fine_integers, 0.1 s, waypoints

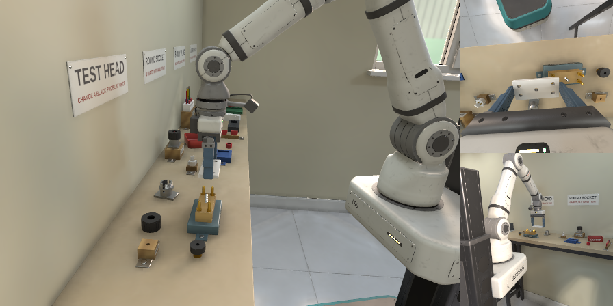R 569 -44 100, -1 0 -100, 23 97 0, 91. Base. Camera 668 615 378, -20 -92 -35, -98 19 5
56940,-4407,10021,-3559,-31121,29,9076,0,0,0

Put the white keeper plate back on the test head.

57669,-1379,10036,-3688,-31131,68,8205,-31,0,0
